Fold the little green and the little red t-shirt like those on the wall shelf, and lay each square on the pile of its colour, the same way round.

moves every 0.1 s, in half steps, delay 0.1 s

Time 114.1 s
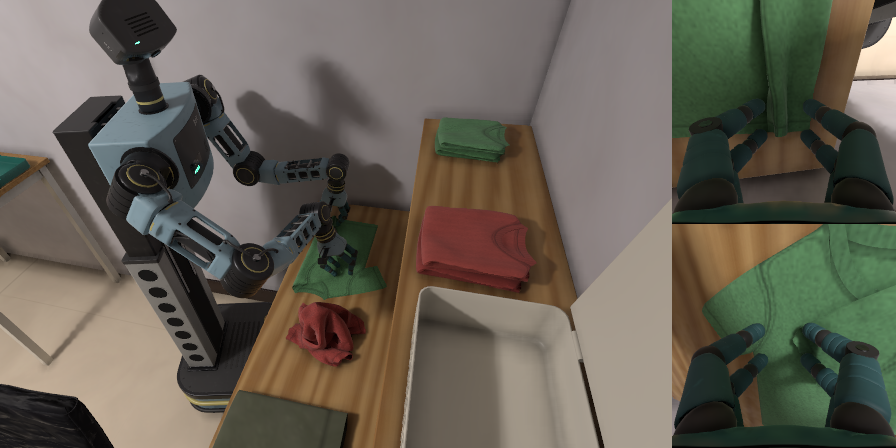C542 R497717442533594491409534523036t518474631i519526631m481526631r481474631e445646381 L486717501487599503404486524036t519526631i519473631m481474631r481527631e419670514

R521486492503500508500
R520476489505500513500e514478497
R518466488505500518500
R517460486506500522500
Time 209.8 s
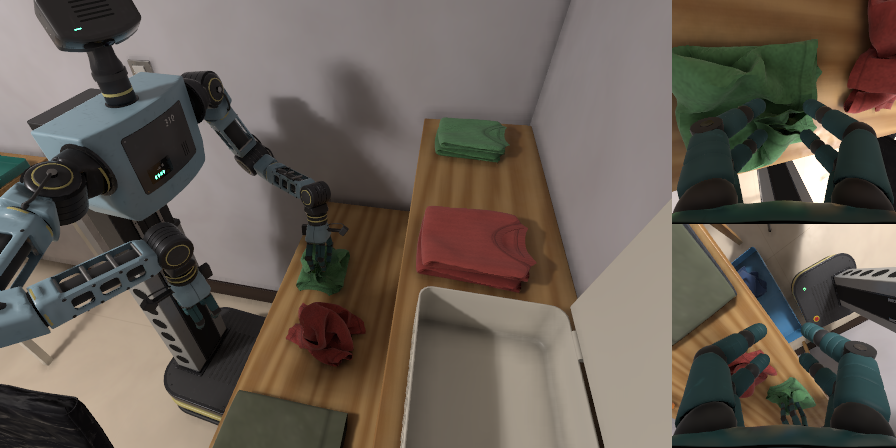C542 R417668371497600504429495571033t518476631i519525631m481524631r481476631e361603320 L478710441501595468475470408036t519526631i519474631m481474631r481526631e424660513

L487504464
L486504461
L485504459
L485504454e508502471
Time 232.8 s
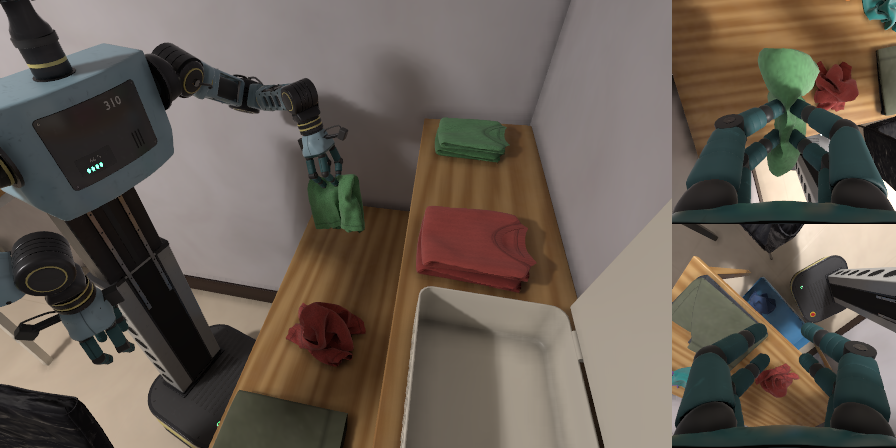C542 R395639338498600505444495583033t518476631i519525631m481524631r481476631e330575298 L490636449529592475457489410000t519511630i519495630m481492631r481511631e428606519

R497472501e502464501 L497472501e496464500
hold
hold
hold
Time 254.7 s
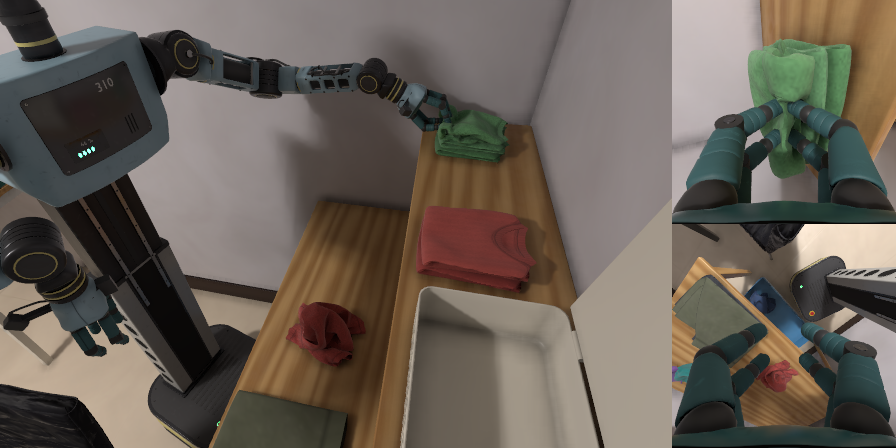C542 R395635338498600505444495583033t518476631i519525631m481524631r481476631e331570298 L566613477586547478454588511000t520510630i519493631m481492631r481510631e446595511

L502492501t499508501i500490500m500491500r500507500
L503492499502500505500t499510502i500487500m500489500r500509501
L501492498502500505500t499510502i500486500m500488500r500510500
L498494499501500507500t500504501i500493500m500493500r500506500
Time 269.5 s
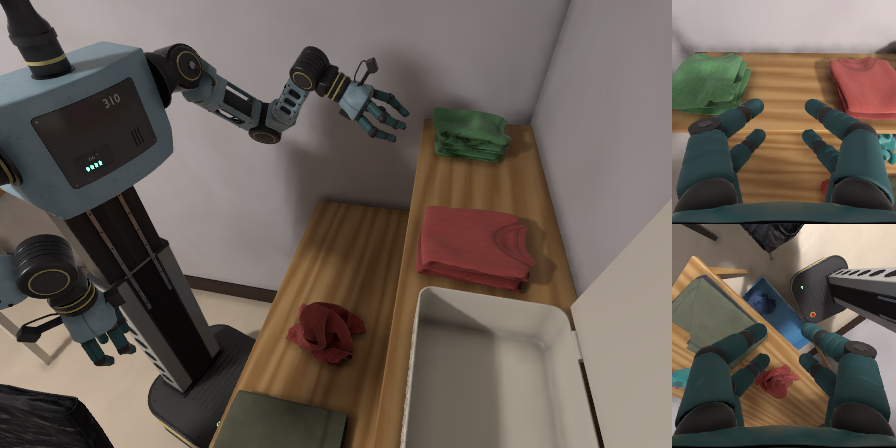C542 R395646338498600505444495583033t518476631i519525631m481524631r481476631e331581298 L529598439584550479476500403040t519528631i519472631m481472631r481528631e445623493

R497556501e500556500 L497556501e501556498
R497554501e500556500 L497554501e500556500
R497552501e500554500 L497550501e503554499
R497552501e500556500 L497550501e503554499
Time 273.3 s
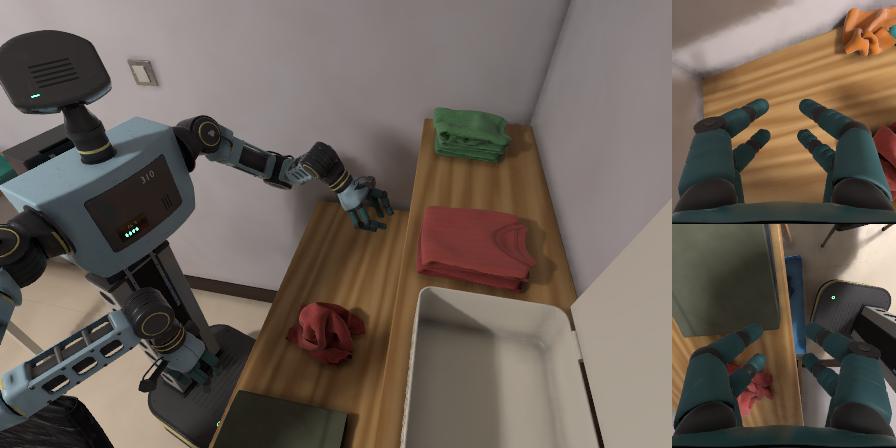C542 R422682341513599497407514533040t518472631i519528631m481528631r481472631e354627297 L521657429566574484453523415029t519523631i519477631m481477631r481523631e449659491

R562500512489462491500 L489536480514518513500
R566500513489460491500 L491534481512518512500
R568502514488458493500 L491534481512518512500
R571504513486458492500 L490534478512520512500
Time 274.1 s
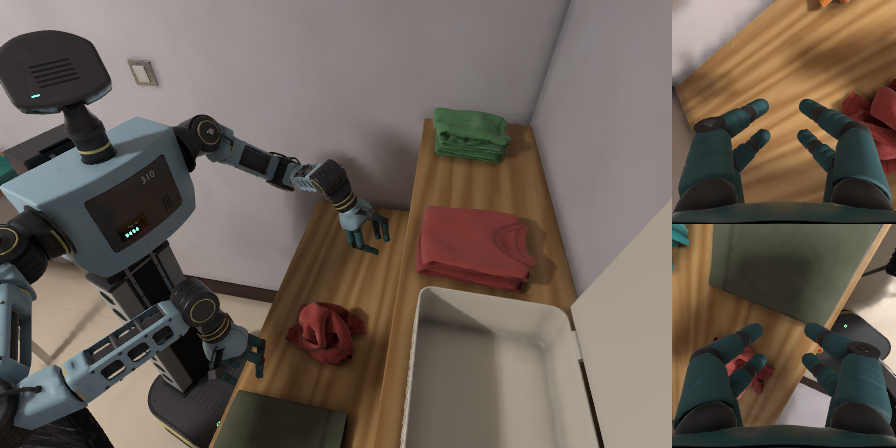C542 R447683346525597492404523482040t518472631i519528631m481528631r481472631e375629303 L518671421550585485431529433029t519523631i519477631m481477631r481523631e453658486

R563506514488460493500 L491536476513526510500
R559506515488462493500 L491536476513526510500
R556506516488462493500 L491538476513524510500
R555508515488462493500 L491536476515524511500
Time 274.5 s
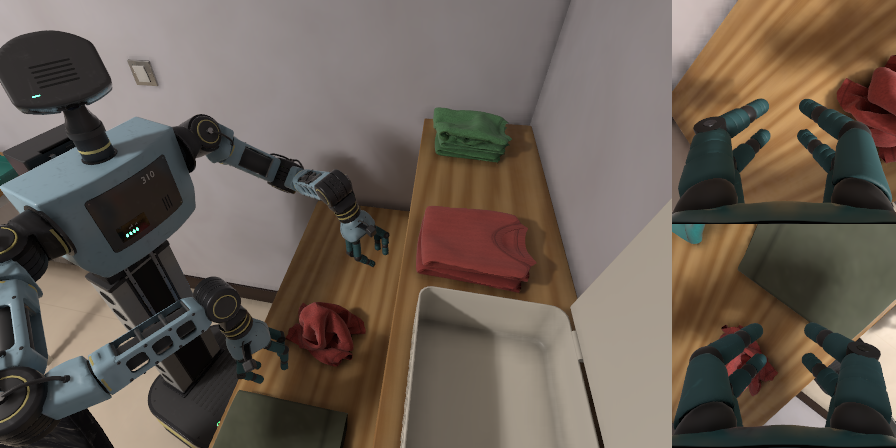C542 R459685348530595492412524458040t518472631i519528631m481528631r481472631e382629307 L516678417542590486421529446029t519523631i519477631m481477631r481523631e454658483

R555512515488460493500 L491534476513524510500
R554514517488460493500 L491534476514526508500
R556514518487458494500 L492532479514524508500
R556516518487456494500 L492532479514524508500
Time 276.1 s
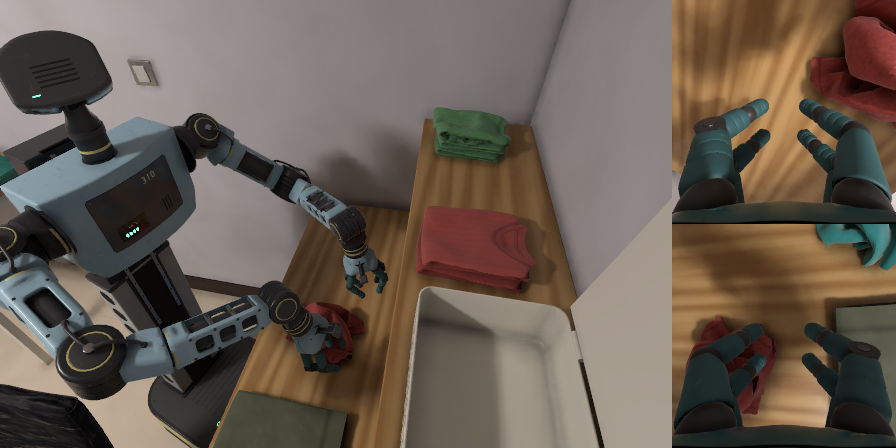C542 R489695358543590498474510404040t518472631i519528631m481528631r481472631e400630323 L513695406524597494403523489029t519523631i519477631m481477631r481523631e458657472

hold
R497498501
hold
hold
hold
hold
R496498498
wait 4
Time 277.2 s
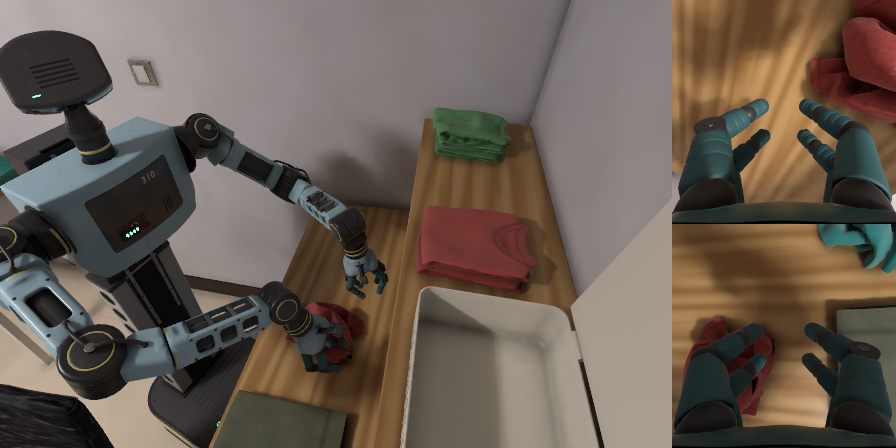C542 R489695358543590498474510404040t518472631i519528631m481528631r481472631e400630322 L513695406524597494403523489029t519523631i519477631m481477631r481523631e458657472

R498508499e501508503 L496508498e504506495
R498526499e503524503 L496524498e504522495
R497544501e503542503 L498544499e503538497
R497556501e501554503 L497554501e502550496
R497556501e501556503 L499556502e502554496
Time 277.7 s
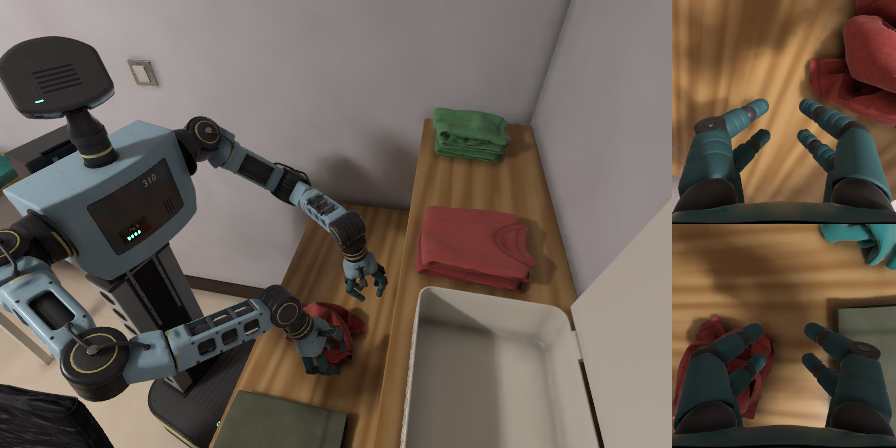C542 R489700358543590498474510404040t518472631i519528631m481528631r481472631e400636323 L513700406524597494403523489029t519523631i519477631m481477631r481523631e458662472

R498546499e502552501 L497546501e502552494
R498528499 L497528501
hold
hold
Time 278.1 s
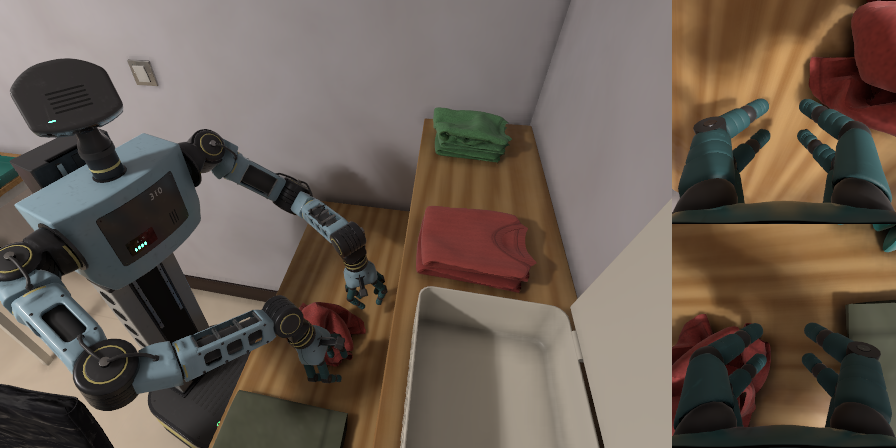C542 R489707358543590498474510404040t518472631i519528631m481528631r481472631e400642323 L513707406524597494403523489029t519523631i519477631m481477631r481523631e458669472

hold
L500500500502502501500t500494500i500505500m500505500r500495500
L503498499502506501500
L503498499504512500500t500494500i500505500m500505500r500495500
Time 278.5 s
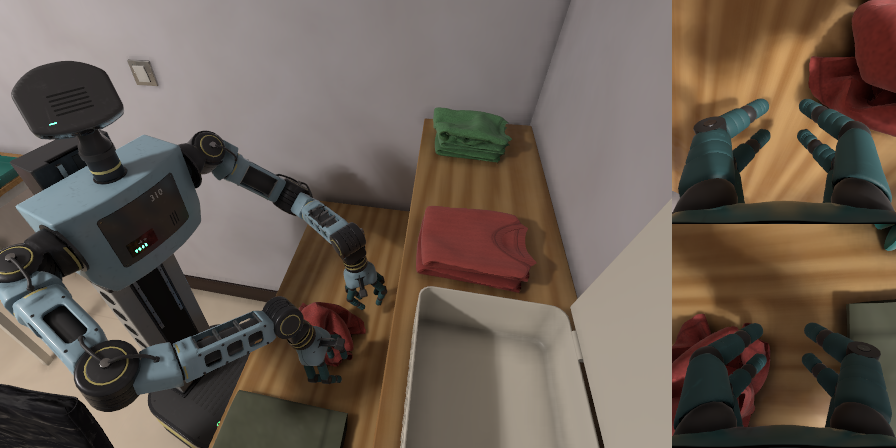C542 R489707358543590498474510404040t518472631i519528631m481528631r481472631e400642323 L513707406524597494403523490024t519520631i519479631m481479631r481521631e458668471

L502498501507518499500t500496500i500505500m500505500r500495500
L500498500509522500500t500496498i500506498m500506498r500494498
L499496497511528500500t500489496i500516494m500516494r500484494
L495498496512532498500t500500501i500501500m500501500r500499500
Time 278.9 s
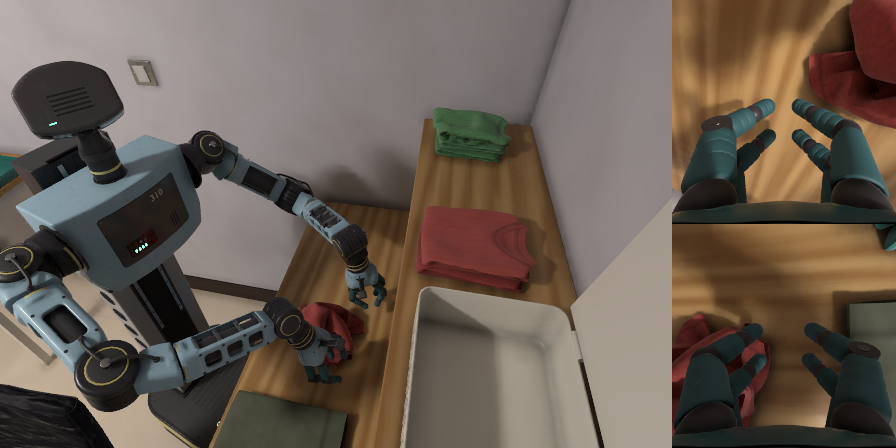C542 R489707358543590498474510404040t518472631i519528631m481528631r481472631e400642323 L514707406523597496403523501012t519513630i519486630m481486630r481514630e459667471

L493498495513534499500t500503502
L491500496513536499500t500505502
L492498494513538501500
L492498494513540501500
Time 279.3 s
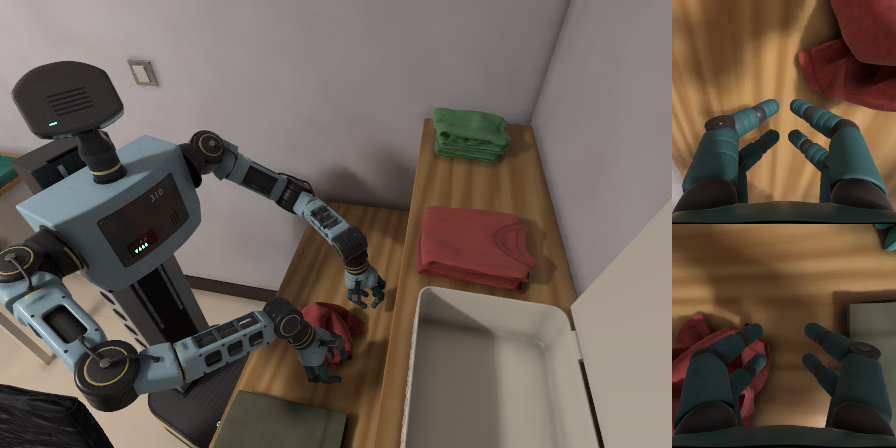C542 R489707358543590498474510404040t518472631i519528631m481528631r481472631e400642323 L513707405523597498405523519011t519514631i519487630m481487630r481513630e460666470

L492500492514540502500
L492500492513538501500
L493500491513536501500
L495500491512536503500
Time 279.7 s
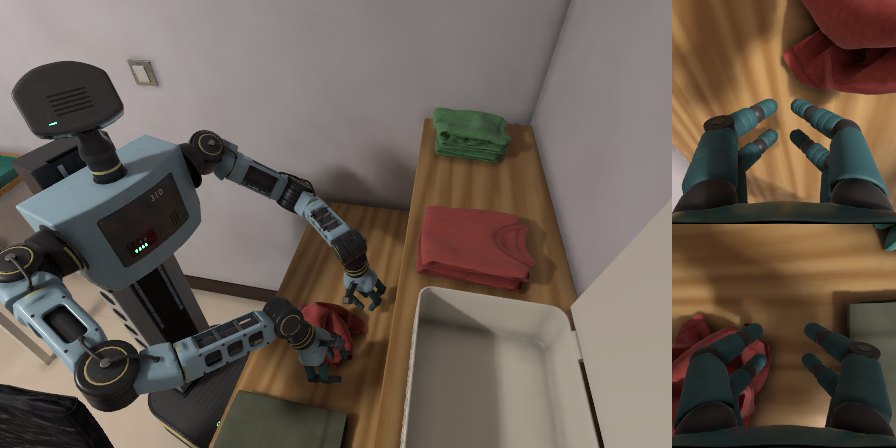C542 R489707358543590498474510404040t518472631i519528631m481528631r481472631e400642323 L512707404522598501413519545012t519514631i519486631m481486631r481514631e462664469

L495500491512536503500
L496500489513538506500
L497502488513540506500
L497502486515542506500
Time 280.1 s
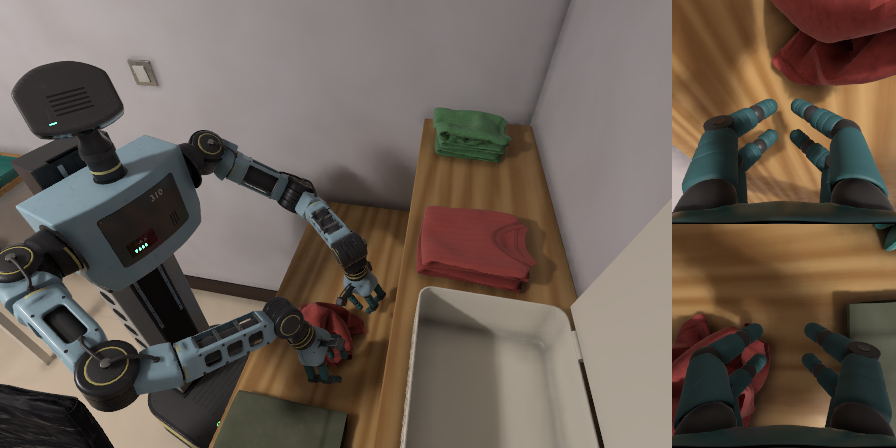C542 R489707358543590498474510404040t518472631i519528631m481528631r481472631e400642323 L512708402520598504424513564012t519514631i519486631m481486631r481514631e463662466

L497502486515544506500
L498502484512544507500
L498502484512542507500
L498504484510540507500
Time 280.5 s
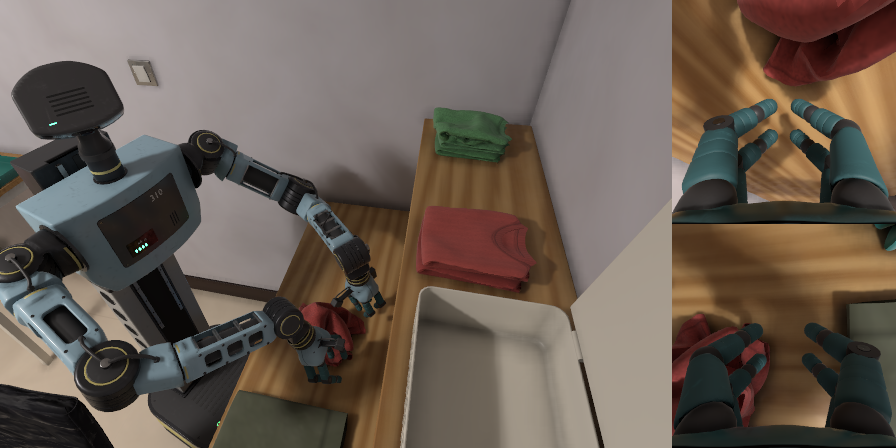C542 R489707358543590498474510404040t518472631i519528631m481528631r481472631e400642323 L512709400517598507442504582012t519514631i519486631m481486631r481514631e464660462

L497504486510536507500
L497506486508532506500
L496508489507528505500
L495510491504524502500
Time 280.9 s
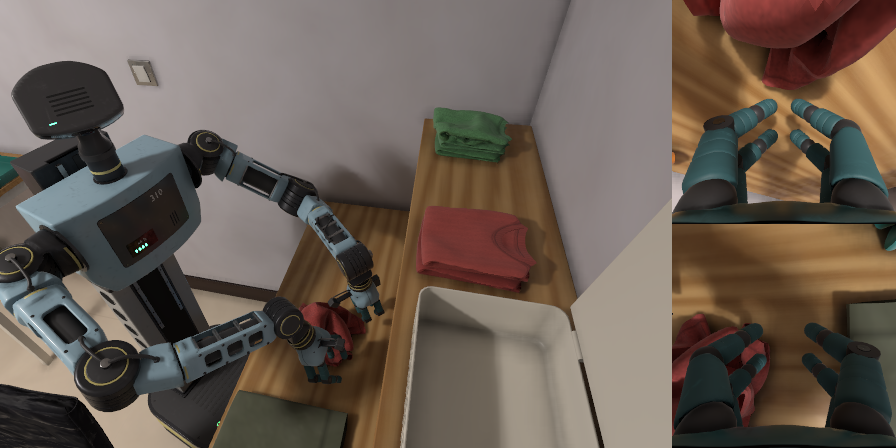C542 R489707358543590498474510404040t518472631i519528631m481528631r481472631e400642323 L512710397515598509460497592012t519514631i519486631m481486631r481514631e465658458

R497498501 L493512491502522501500
L494514493501520503500
L494518493501518503500
L494520493501516503500
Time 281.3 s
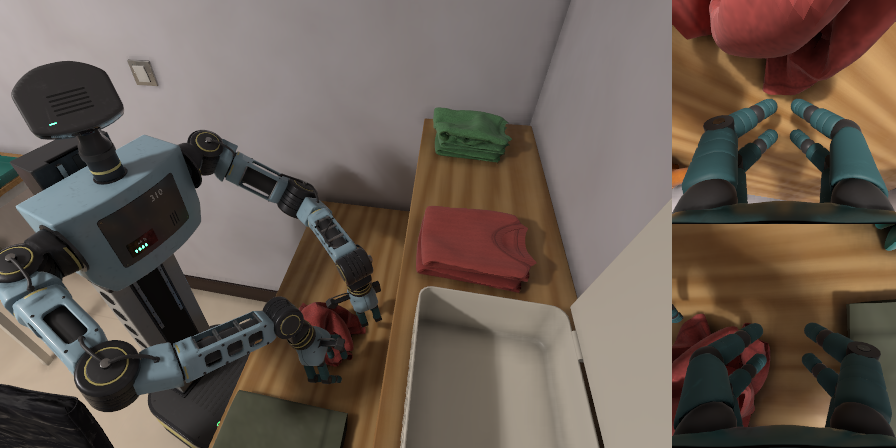C542 R489707358543590498474510404040t518472631i519528631m481528631r481472631e400642323 L511712396514599509473496596012t519514631i519486631m481486631r481514631e464659457

L494520493502512501500
L493520495502510501500
L494518498
L494518498500504500500
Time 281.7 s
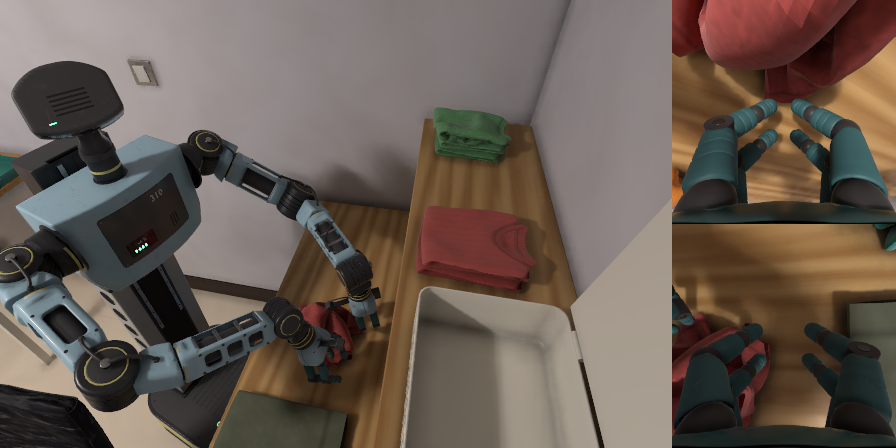C542 R489707358543590498474510404040t518472631i519528631m481528631r481472631e400642323 L511715395514599509479494598012t519514631i519486631m481486631r481514631e464659456

L496516500
L496516500
L496514500
L496512500
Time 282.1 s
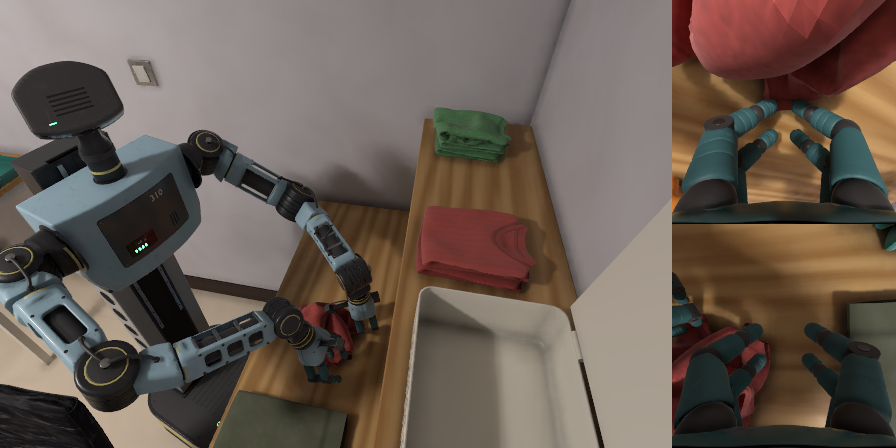C542 R489707358543590498474510404040t518472631i519528631m481528631r481472631e400642323 L510718394514599509481494598012t519514631i519486631m481486631r481514631e463660456

L497508501
hold
hold
hold
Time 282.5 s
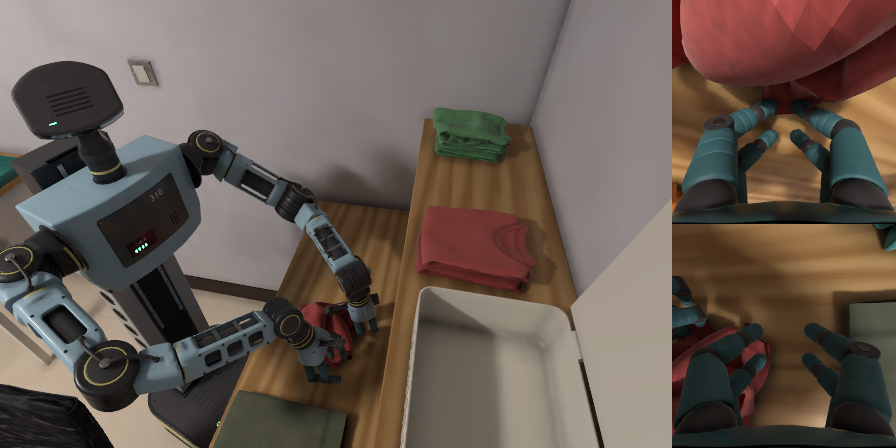C542 R489707358543590498474510404040t518472631i519528631m481528631r481472631e400642323 L510720394514599508481494598012t519514631i519486631m481486631r481514631e463661455

hold
L500502500i500499501
L502502496
L505502493501500498500
L508502491502500496500t500501499
L512500488502500494500
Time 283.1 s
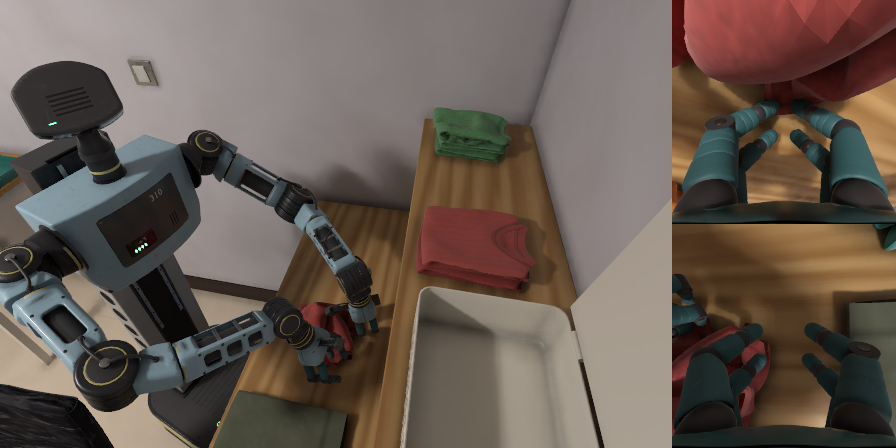C542 R489707358543590498474510404040t518472631i519528631m481528631r481472631e400642323 L511720393515599509481494598010t519514631i519488630m481486631r481514631e463660454

L515500485504500495500i500496502
L519500482505500493500t500500501i500495502
L520500480505500493500t500499500i500501500m500503499r500497499
L517500481506500492500t500495498i500507497m500509497r500491497
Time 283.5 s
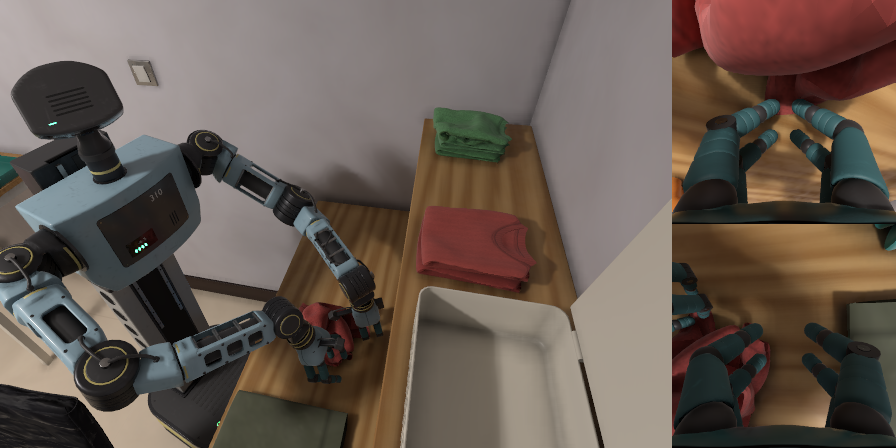C542 R489707358543590498474510404040t518472631i519528631m481528631r481472631e400642323 L514720391517598511481492598009t519515631i519489630m481486631r481514631e463658448

L516500483t500492497i500511496m500513495r500487495
L515498485505500493500t500495498i500506498m500508497r500492497
L512496488504500495500t500498500i500501500m500502500r500498500
L508496491504500495500t500500501i500499501m500500501r500500501
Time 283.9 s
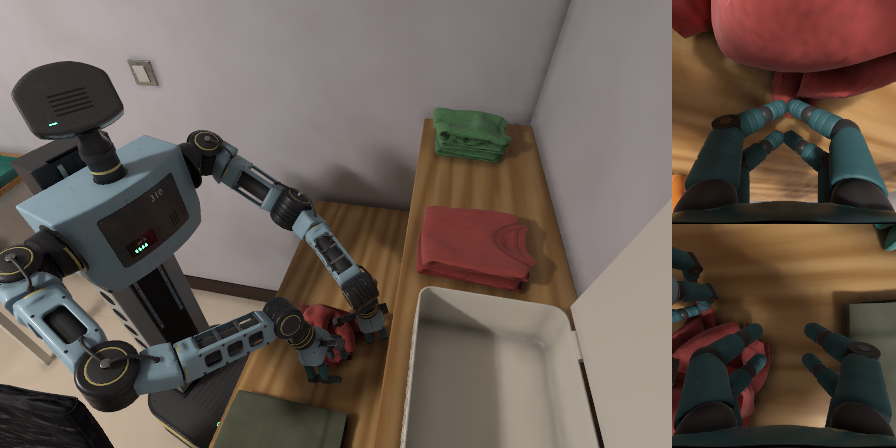C542 R489707358543590498474510404040t518472631i519528631m481528631r481472631e400642323 L517720388520597514481490598000t519511629i519495628m481493628r481507628e462655442

L503496497t500503501i500495502m500496501r500504501
Lt500509501i500487503m500488502r500512502
L498496506501500498500t500513501i500482502m500483502r500517502
L497498507503500499500t500511501i500482502
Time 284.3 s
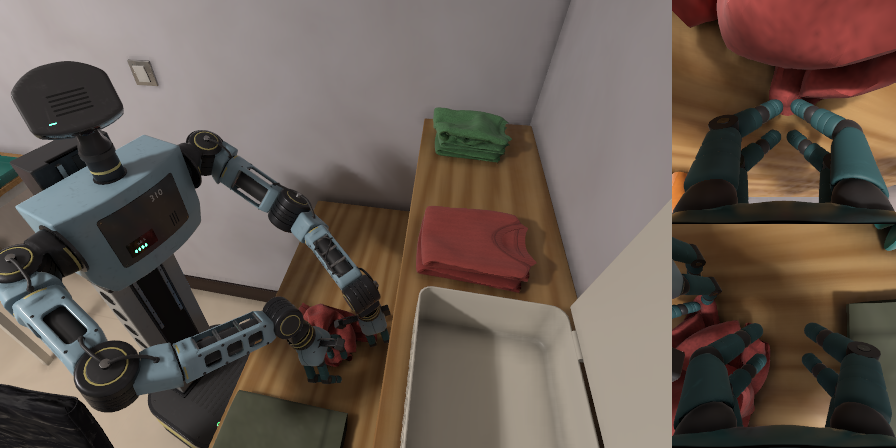C542 R489707358543590498474510404040t518472631i519528631m481528631r481472631e400642323 L518720387521597515480489597016t519519631i519487630m481484630r481516631e461655441

L496500509i500484501
L497500507i500486501
L497500507i500488501
L499500508
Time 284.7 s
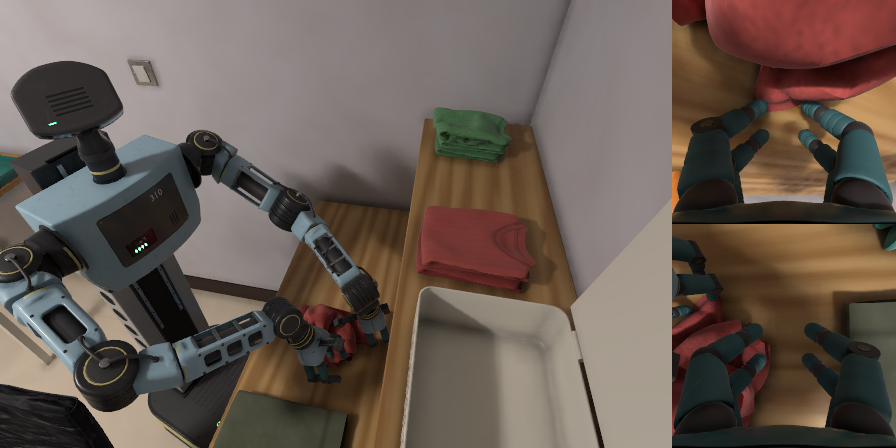C542 R489707358543590498474510404040t518472631i519528631m481528631r481472631e400642323 L518719389521596516480488597034t519525631i519475630m481476631r481524631e462655441

hold
Li500494502
hold
Li500496502
Li500497502
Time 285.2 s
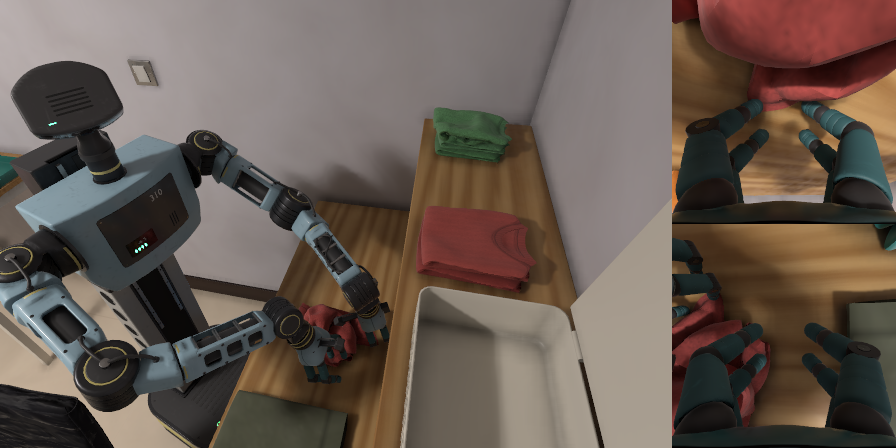C542 R489707358543590498474510404040t518472631i519528631m481528631r481472631e400642323 L518719389521596516481488597036t519525631i519472631m481475631r481525631e462655442

Li500498502
L497502501500500500500t500498499i500502500m500503499r500496499
L497500501496502498500t500492498i500510497m500511497r500489497
L497498501494504499500t500488497i500517495m500518495r500482495
L497494501490506498500t500490497i500516495m500516495r500484495
L497492501489512500500t500495499i500508498m500508498r500492498
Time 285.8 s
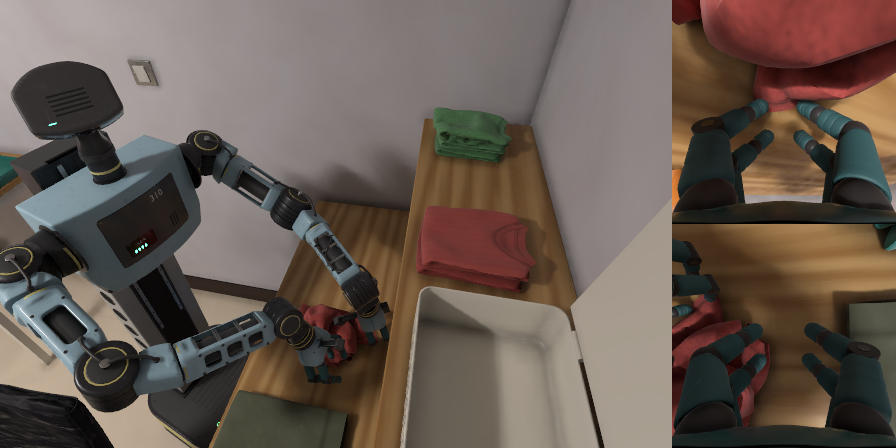C542 R489707358543590498474510404040t518472631i519528631m481528631r481472631e400642323 L518719389522597513482491598016t519516629i519483629m481487628r481512628e463656445

L494492499489518500500t500499501i500501501m500500501r500500501
L493496497492526503500t500511503i500488504m500484504r500516504
L490498493494534504500m500485504
L490500489496536505500r500512503
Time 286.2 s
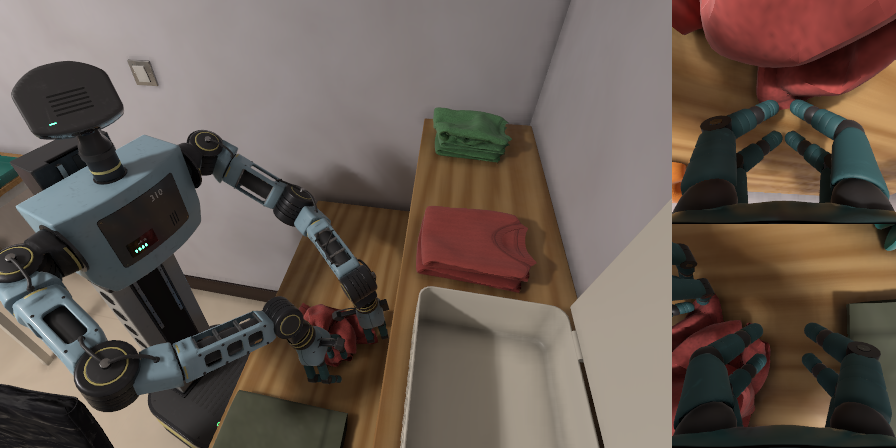C542 R489707358543590498474510404040t518472631i519528631m481528631r481472631e400642323 L517718388522597505493496600019t519518630i519483630m481485629r481515629e463658450

L490498489497534503500
L491500492497526503500
L493502497497518501500
L494504498497510501500
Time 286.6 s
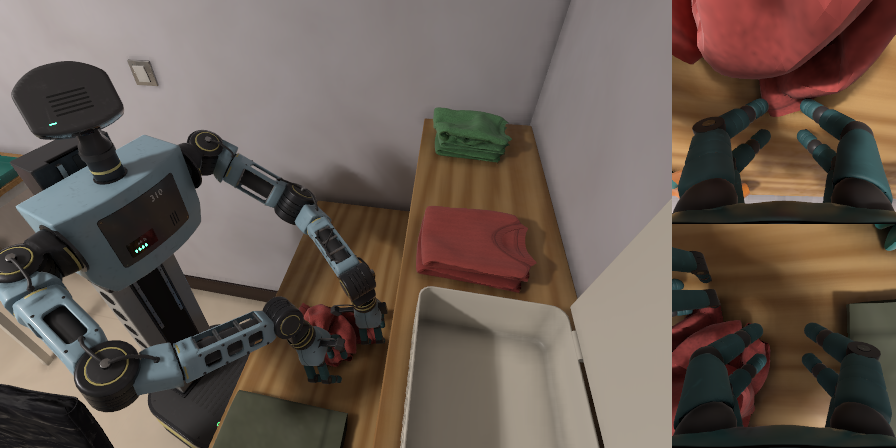C542 R489707358543590498474510404040t518472631i519528631m481528631r481472631e400642323 L516718386521598499511498599031t519524631i519477631m481477631r481523631e463658452

L494506499497506501500
L496508500497504501500
L496508500
hold
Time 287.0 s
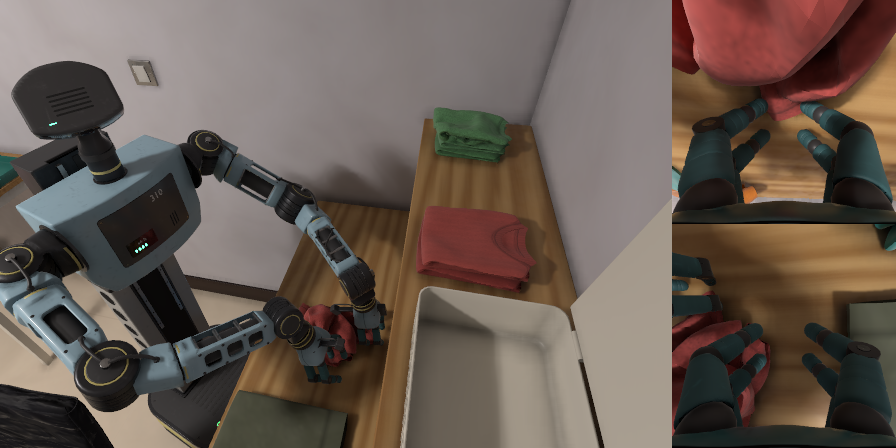C542 R489707358543590498474510404040t518472631i519528631m481528631r481472631e400642323 L516720386520598497515500599031t519524631i519477631m481477631r481523631e463659452

L498502499500502500500
hold
hold
L497500501
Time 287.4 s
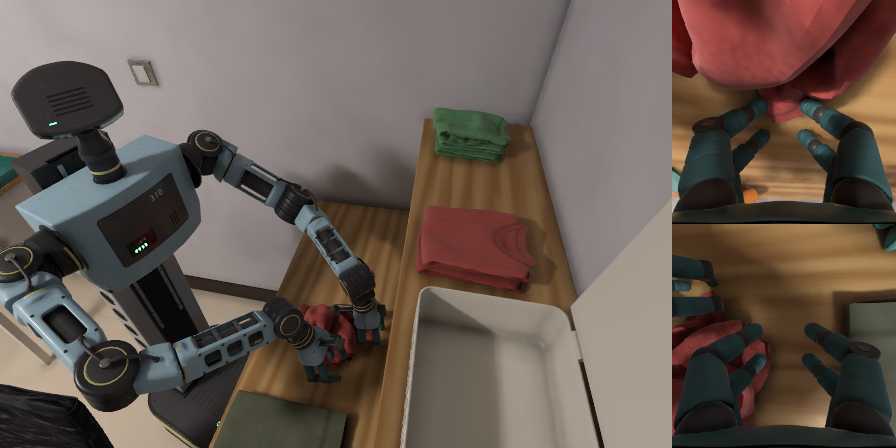C542 R489707358543590498474510404040t518472631i519528631m481528631r481472631e400642323 L516720386520598497516500599031t519524631i519477631m481477631r481523631e463659452

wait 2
L497502501
Lt500495500i500505500m500504500r500495500
hold
L498502499m500504500r500495500
Lt500496500i500505500m500504500r500495500
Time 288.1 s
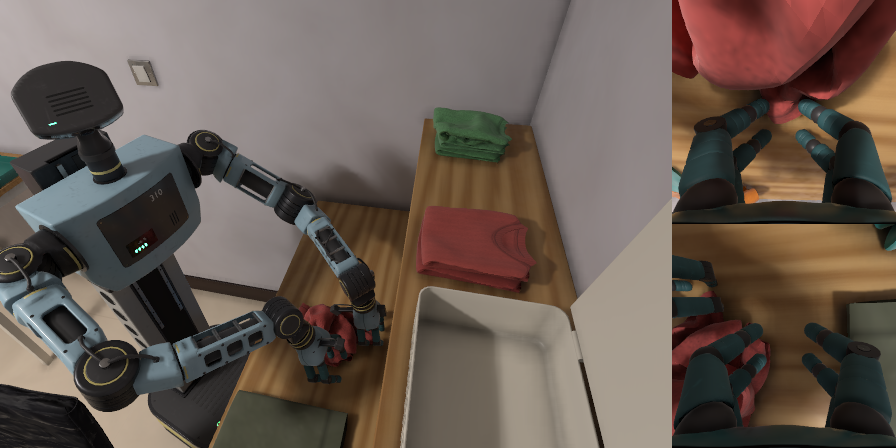C542 R489707358543590498474510404040t518472631i519528631m481528631r481472631e400642323 L515720386520598497517500599024t519520631i519479631m481480631r481519631e463659452

L498502499t500496500m500504500r500495500
L498502499t500496500i500505500m500504500r500495500
L496502498t500496500i500505500m500504500r500495500
Lt500496500i500505500m500504500r500495500
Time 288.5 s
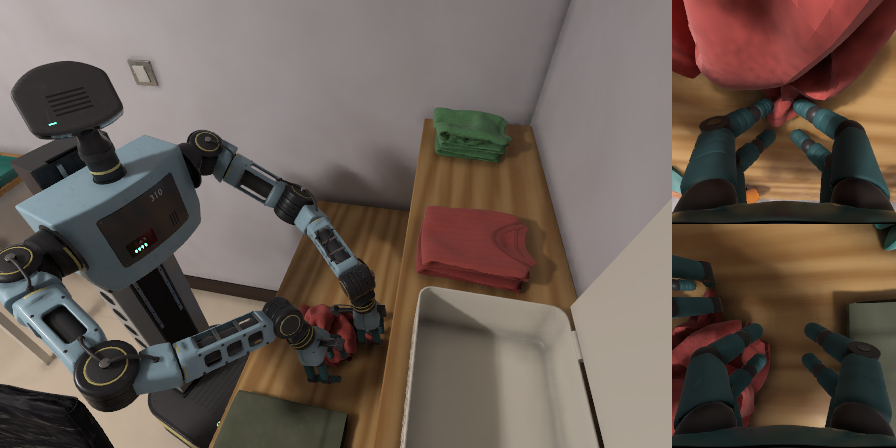C542 R489707358543590498474510404040t518472631i519528631m481528631r481472631e400642323 L515720385520598497517500599016t519516631i519483631m481484631r481514631e463659452

L498502499t500496500i500505500m500504500r500495500
L498502499t500496500i500505500m500504500r500495500
Lt500496500i500505500m500504500r500495500
Lt500496500i500505500m500504500r500495500
